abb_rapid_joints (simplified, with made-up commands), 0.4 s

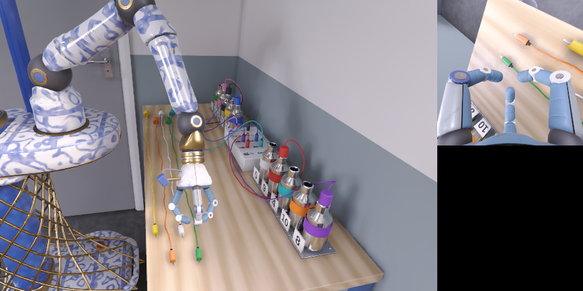R joints 20 50 -21 104 -48 18 -74, 422 -408 62, -3 -55 -84, 3 84 -55, 28, tips 0 -22 132, 19 11 132, -19 11 133. Torso joints 557. Base. Camera 320 -914 559, 25 85 -47, 97 -25 6
MoveAbsJ [20.0,49.5,-20.9,104.0,-48.5,17.7,-74.4], v10, fine, tool0;
g_MoveTo 27.7;
Set_thumb [0.0,-22.3,132.4];
Set_index [18.8,11.0,132.5];
Set_middle [-18.6,10.8,132.7];
Set_torso [557.2];
Set_base [0.0,0.0,0.0];

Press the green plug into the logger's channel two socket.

MoveAbsJ [7.6,59.4,-35.3,105.3,-52.6,6.9,-60.8], v150, fine, tool0;
g_MoveTo 28.1;
Set_thumb [0.0,-22.3,132.2];
Set_index [19.0,11.3,132.0];
Set_middle [-19.0,11.1,132.2];
Set_base [0.1,0.1,0.0];
